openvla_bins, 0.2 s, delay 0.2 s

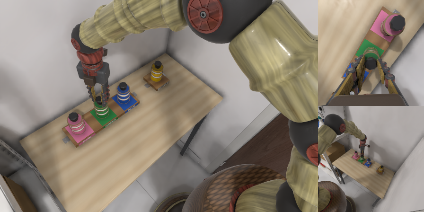R -229 -30 792, -12 56 82, -97 -23 1, 32. Base. Camera 793, 12 -55 -82

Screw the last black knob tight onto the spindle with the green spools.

128 128 128 118 175 198 44 128 128 128
